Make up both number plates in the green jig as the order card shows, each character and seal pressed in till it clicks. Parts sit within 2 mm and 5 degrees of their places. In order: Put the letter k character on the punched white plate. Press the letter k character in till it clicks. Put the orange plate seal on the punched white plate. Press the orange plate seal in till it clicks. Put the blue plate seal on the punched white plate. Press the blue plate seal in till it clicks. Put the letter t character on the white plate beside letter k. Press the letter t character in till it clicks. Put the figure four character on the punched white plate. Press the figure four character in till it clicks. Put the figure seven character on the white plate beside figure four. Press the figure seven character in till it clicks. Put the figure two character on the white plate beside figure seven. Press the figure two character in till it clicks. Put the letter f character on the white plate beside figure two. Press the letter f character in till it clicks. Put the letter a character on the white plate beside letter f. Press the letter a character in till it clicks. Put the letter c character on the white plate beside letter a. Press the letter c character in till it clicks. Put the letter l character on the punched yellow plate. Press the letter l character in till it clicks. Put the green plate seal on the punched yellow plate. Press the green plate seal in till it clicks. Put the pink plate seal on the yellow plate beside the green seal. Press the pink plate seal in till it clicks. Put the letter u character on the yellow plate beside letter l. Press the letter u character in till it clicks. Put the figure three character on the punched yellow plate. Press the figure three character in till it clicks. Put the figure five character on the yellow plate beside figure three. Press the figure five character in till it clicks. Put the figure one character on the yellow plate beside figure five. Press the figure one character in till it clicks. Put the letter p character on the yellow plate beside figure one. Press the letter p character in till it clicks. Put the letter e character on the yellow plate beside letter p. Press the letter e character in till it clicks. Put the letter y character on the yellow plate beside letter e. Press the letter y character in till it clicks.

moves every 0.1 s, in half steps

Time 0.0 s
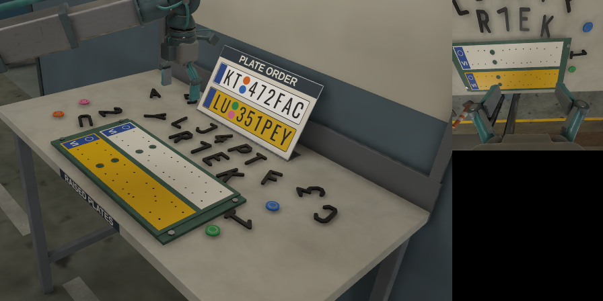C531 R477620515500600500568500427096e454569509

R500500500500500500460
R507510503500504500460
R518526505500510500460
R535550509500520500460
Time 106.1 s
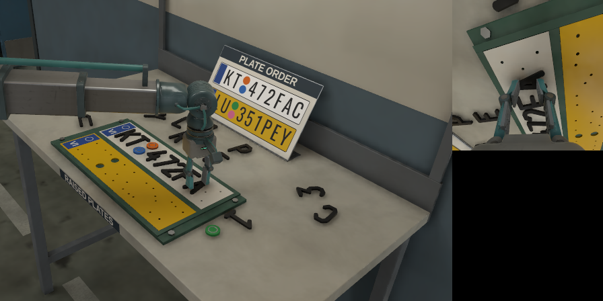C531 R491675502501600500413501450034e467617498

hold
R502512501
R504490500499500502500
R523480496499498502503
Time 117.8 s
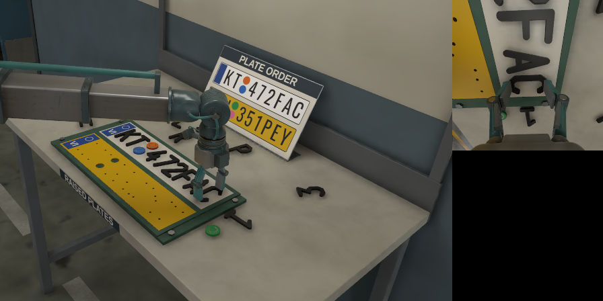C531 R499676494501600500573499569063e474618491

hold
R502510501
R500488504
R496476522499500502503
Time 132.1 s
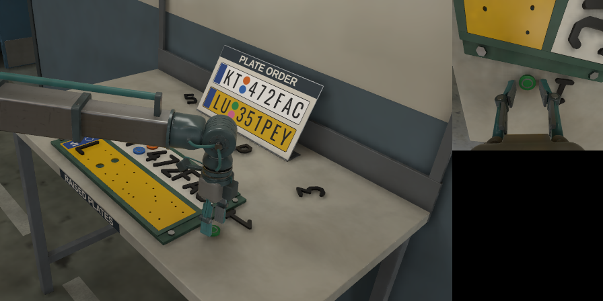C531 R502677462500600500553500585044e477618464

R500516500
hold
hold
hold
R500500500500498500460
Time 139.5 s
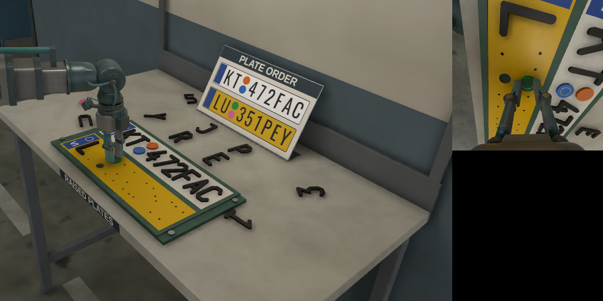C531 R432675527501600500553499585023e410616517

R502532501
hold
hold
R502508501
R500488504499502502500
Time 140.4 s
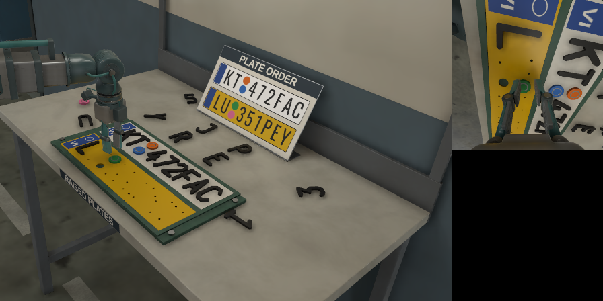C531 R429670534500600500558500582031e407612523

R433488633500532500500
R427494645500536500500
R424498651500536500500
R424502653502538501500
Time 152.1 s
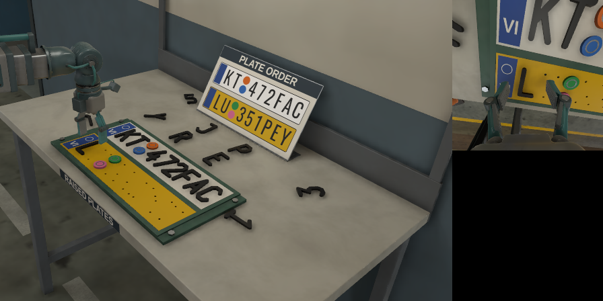C531 R414670543501600500584499446069e393613530

R435500651502600501500
R433500652502600501500
R433502650502598501500
R442508634502588501500
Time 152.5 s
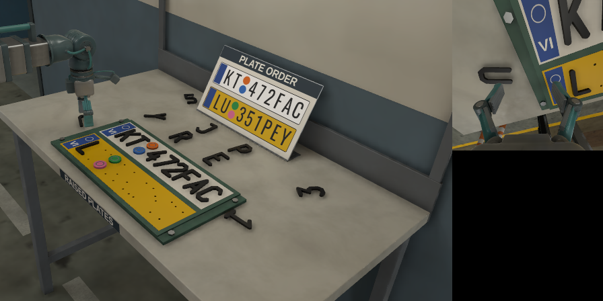C531 R402670572501600499535499406087e385613551

R453514610502572501500
R468518578502550501500
R479516548502532501500
R489510524
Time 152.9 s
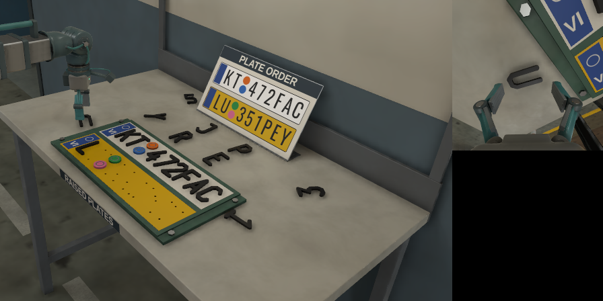C531 R396673585500600500506500400087e381615565

hold
hold
hold
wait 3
R502512501500504500500
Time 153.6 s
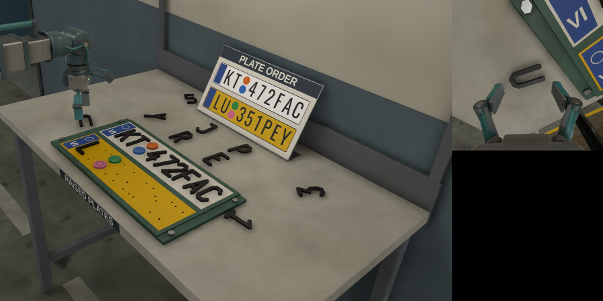C531 R396673585500600500505500400087e380615566

R504522501500506500500
R504532501
R502532501500504500500
R500530500
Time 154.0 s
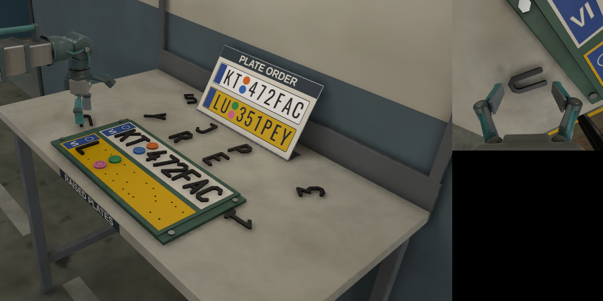C531 R396678586500600500502500400087e381619566

R500522500
R502514501
hold
R500502500
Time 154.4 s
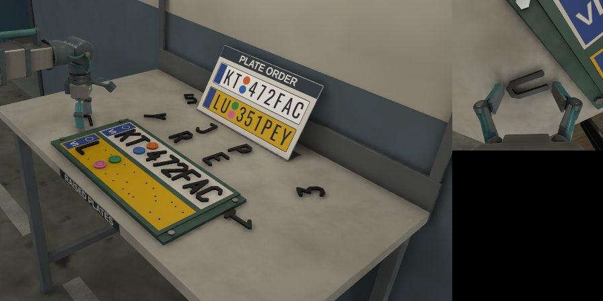C531 R396680586500600500501500400087e381621566

hold
R500500500500500500460
R500500500500500500460
R500500500500500500460
hold
R500500500500500500460
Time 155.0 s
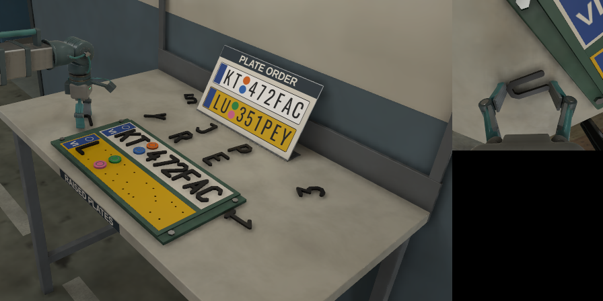C531 R396680586500600500501500400078e381621566

R500500500500500500490
R500500500500500500490
R500502500500500500490
hold
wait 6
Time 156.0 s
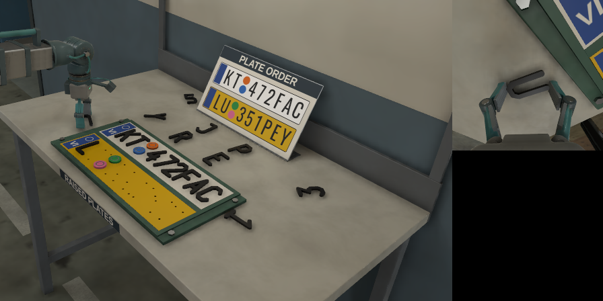C531 R396680586500600500501500400077e381621566

R500480500
R501460498500498500500
R505448487500486500500
R513450473500470500500
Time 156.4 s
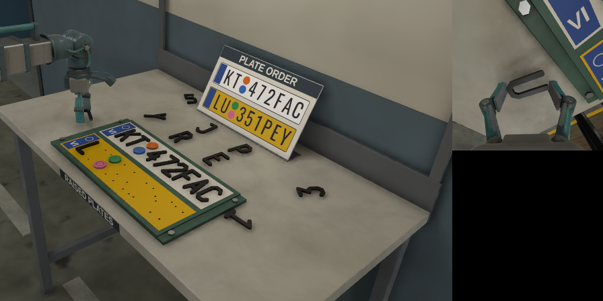C531 R397674585500600500506500400077e381617565

R523462453500450500500
R528474438500432500500
R534486423498418499500
R538494418498412499500
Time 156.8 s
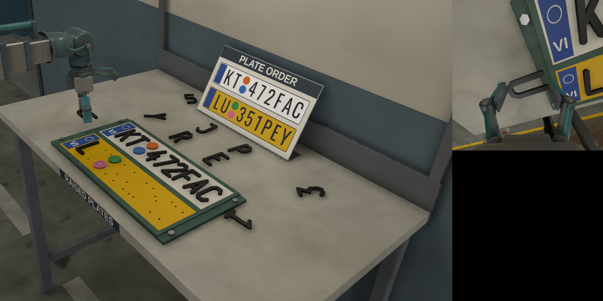C531 R402670574500600500544500410077e384613557

R540498415498408499500
R540500415500406500500
R540500415500406500500
R540500415498406499500
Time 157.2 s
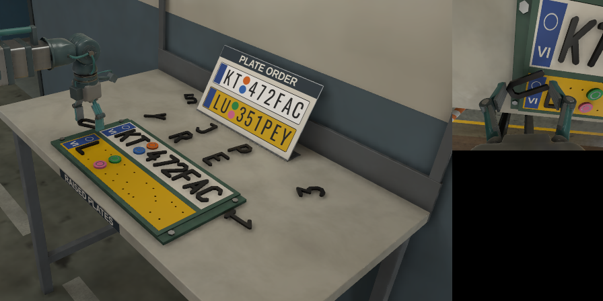C531 R407670561500600501580501441077e389612544

R541500415498406499500
R540500413498406499500
R540500413500406500500
R539502416500408500500
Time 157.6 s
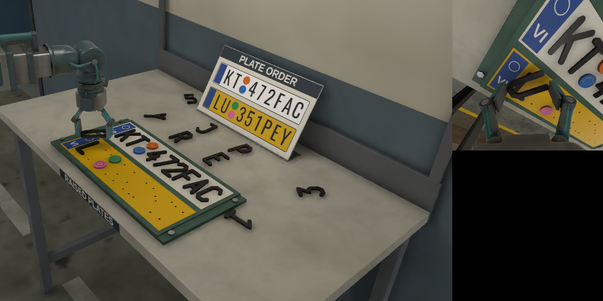C531 R414670546500600500600500491077e394612532

R535506426501418498500
R528510438499432497500
R519512456499452497500
R513510473498470499500
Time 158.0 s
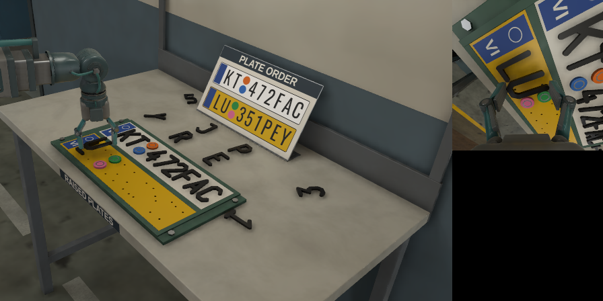C531 R420671535500600500594499535077e398613523

hold
hold
R500502500500498500500
hold
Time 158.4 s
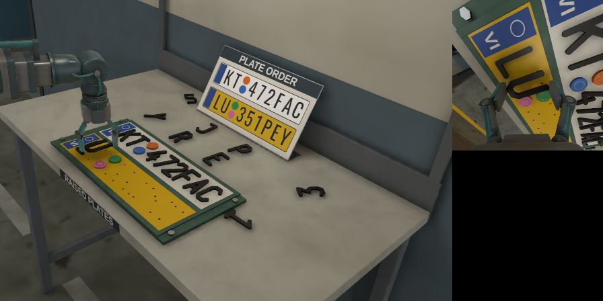C531 R420672534500600500592500539077e398614522

R500500500
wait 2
R500506494
R502512490
R502516488
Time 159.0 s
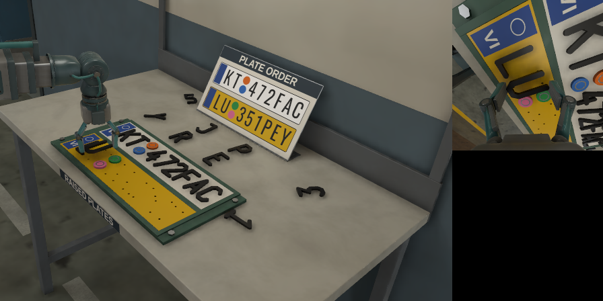C531 R420673533500600500592500539077e398615521

R504518491
R502518494
R501518496
R501516498
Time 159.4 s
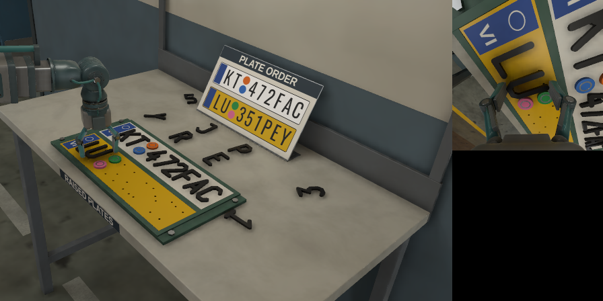C531 R421676532500600500592500539077e399617520

R500514500
hold
R500504500
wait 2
R500502500500500500510
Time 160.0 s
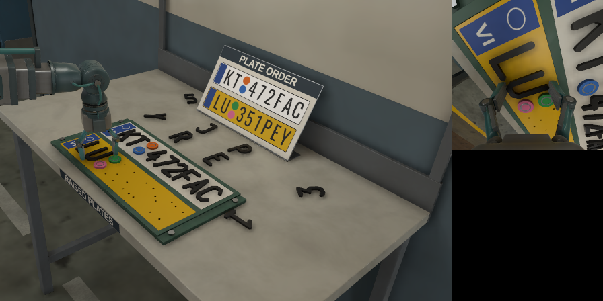C531 R421678531500600500592500539077e399618520

R500502500500500500508
hold
hold
hold
hold
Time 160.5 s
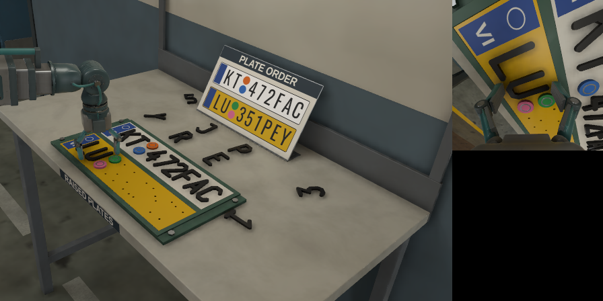C531 R421678531500600500592500539085e399619520

R500492500
R500480500
R499476502
R497482503
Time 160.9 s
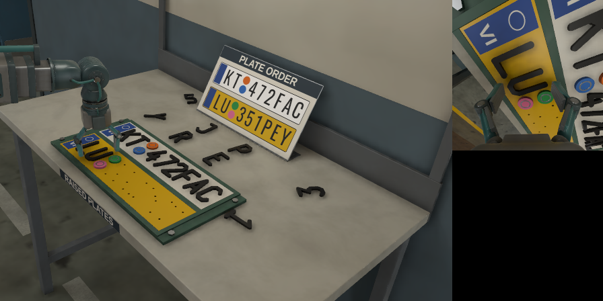C531 R421675532500600500592500539085e399617520

hold
R497498503
hold
R499500502500500500471
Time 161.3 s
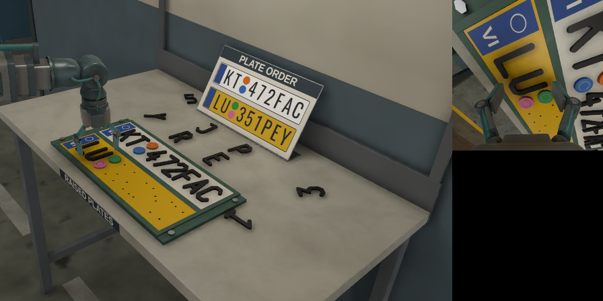C531 R420674532500600500592500539085e398616520

R500500500
hold
hold
hold
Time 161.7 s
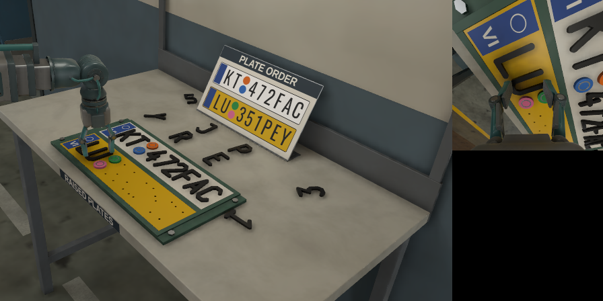C531 R420674532500600500592500539056e398616520

hold
R500504500
R500510500
R500518500
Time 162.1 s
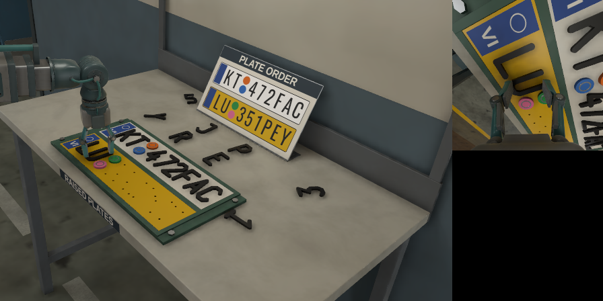C531 R420675532500600500592500539056e398616520

R500526500
R500532500
hold
hold
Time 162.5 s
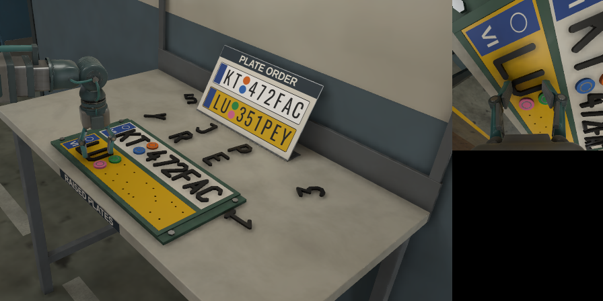C531 R420675532501600500592499539059e398617520

hold
R502506501
R506488500499500502510
R525476497499502502503
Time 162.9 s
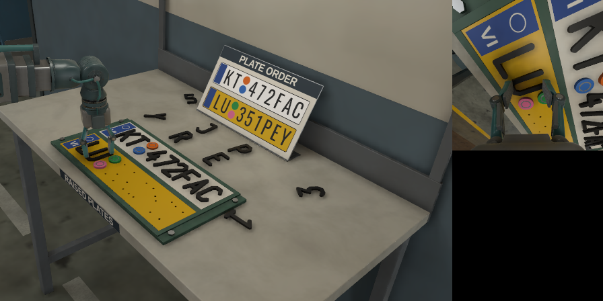C531 R421675532500600500592500539058e398616520

R549468491500502500527
R583472485500504500500
R614482482500506500500
R636492480500508500500
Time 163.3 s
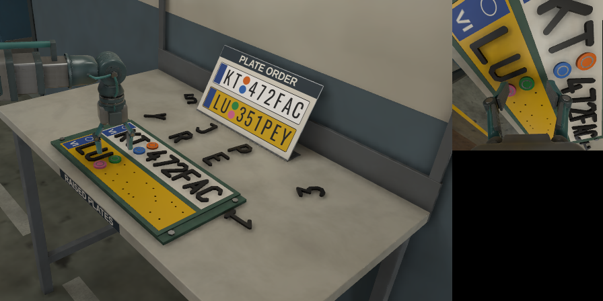C531 R432671530500600500593500537070e410613520

R649496476500508500500
R653498476500508500500
R654500474500508500500
R654500474500508500500
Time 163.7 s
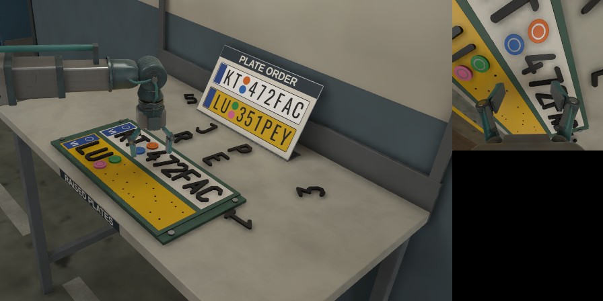C531 R458670526499600500595500533083e434613517

R654500474499508497500
R654500474499510497500
R653500476499510497500
R654500474500508500500
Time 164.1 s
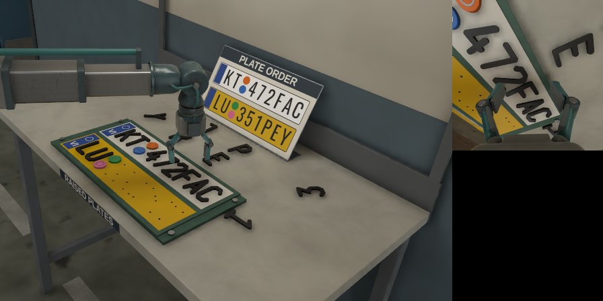C531 R484670521500600500596500528083e460613515

R654500474500508500500
R654500474500508500500
R653498476501508498500
R654498474501508498500
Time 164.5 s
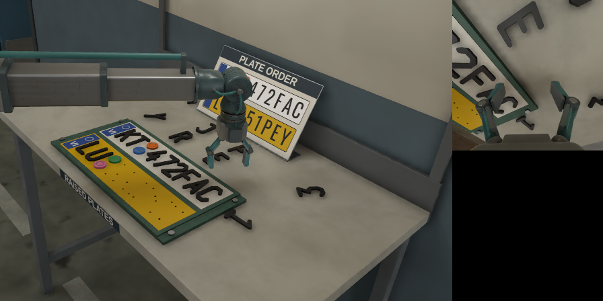C531 R514670516500600500597500522083e486613512

R653500476501508498500
R654500474498508499500
R654500474498508499500
R656500475498508499500
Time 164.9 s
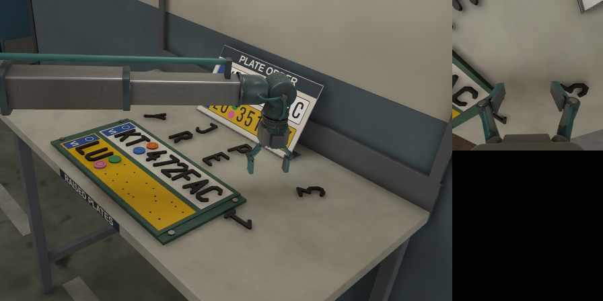C531 R536670513500600500598500518083e512613508

R651500475501510498500
R633506479501508498500
R610512483501506498500
R575514488500504500500
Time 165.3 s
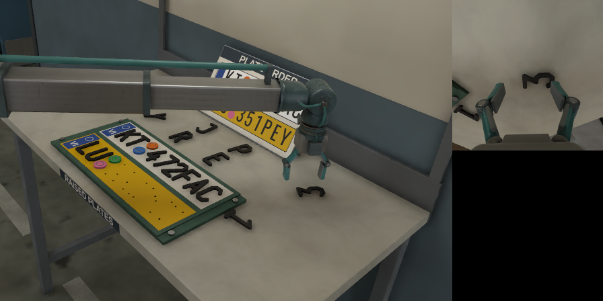C531 R562671508500600500599500513083e535613505

R549512491
R524508494
R510504497
hold
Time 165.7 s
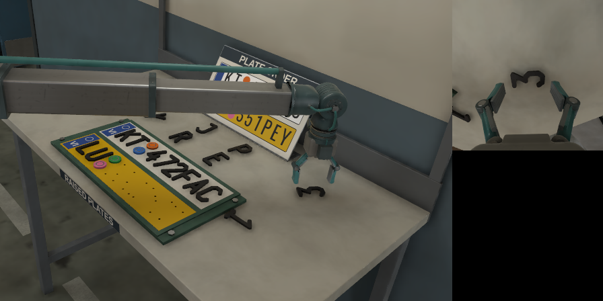C531 R566672507500600500599500513083e542615504

hold
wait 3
R500512500
R501524498500498500500
R501534496
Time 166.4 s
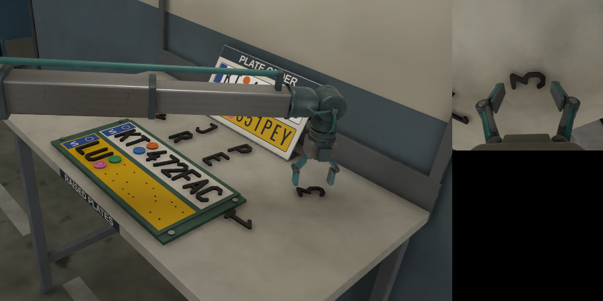C531 R566674507500600500599500513083e541616504

R501536496
R501532498
R500526500
hold
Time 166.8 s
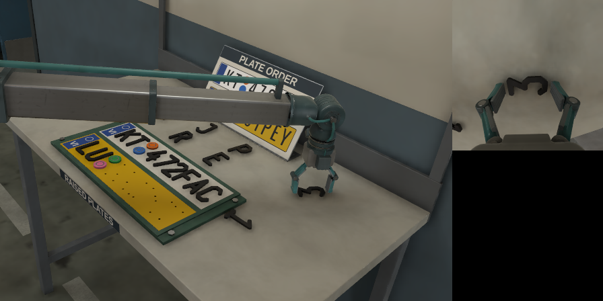C531 R566680507500600500599500514083e542621504

hold
hold
R500500500500500500460
R500500500500500500460
R500500500500500500460
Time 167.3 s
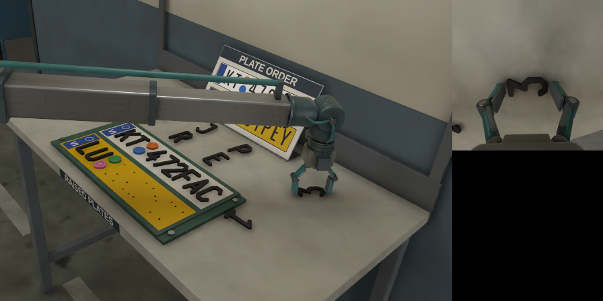C531 R566680507500600500599500514078e542622504

R500500500500500500460
R500500500500500500460
R500500500500500500490
R500500500500500500490
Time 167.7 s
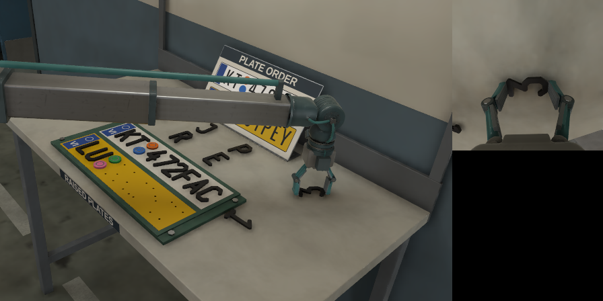C531 R566680507500600500599500514073e542622504

R500500500500500500490
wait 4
R500480500
R496460500500502500500
R474446501500514500500
R445450502500530500500
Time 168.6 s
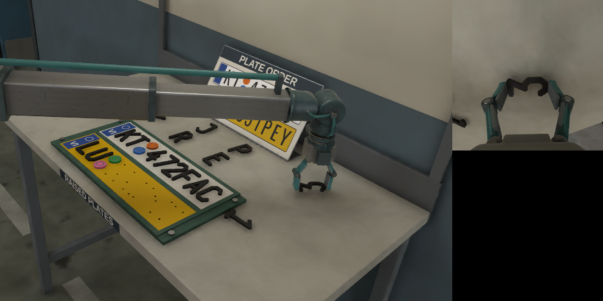C531 R565675507500600500599500511073e541617504

R408464505500550500500
R377476508500568500500
R351486509500582500500
R338494508500588500500
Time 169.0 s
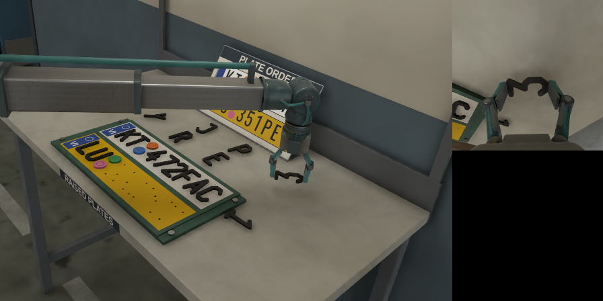C531 R550670508500600500598500482073e522613505

R334498508500592500500
R333500510500594500500
R333500510502594501500
R334500508501594503500
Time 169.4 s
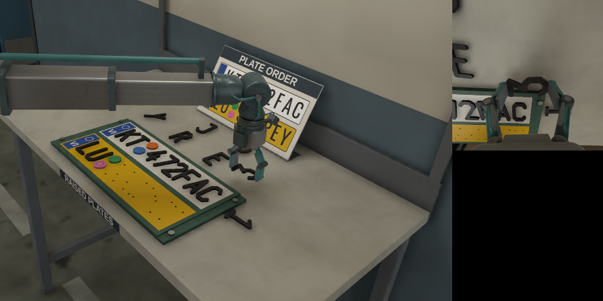C531 R518670510501600500571499429073e493612506

R334500508501594503500
R333502510499594502500
R333502510500594500500
R334500508500594500500
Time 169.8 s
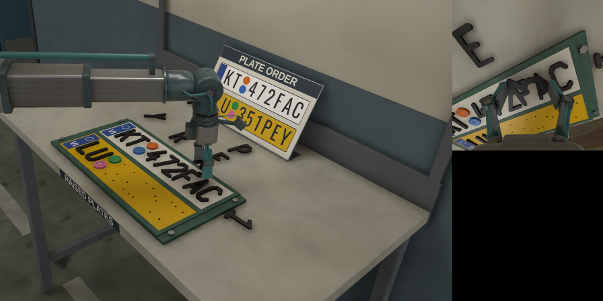C531 R490670512501600500523500403073e465613507

R334500508502594501500
R334500508502594501500
R334500508501594503500
R336502509499592502500
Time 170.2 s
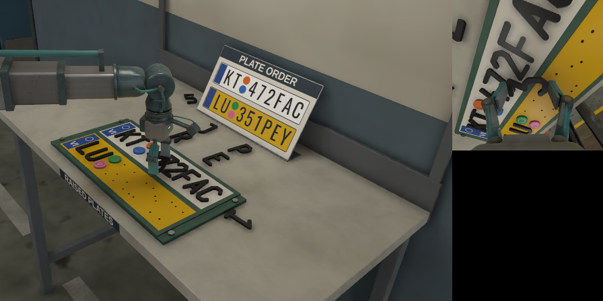C531 R462670513501600500468500405073e437612507

R355508508499582502500
R380516505500568500500
R417520504502548501500
R447518503502532501500
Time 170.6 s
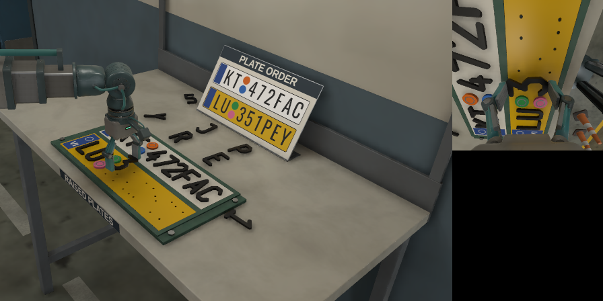C531 R440672514501600500432500427073e416614507

hold
R491504501
hold
hold
hold
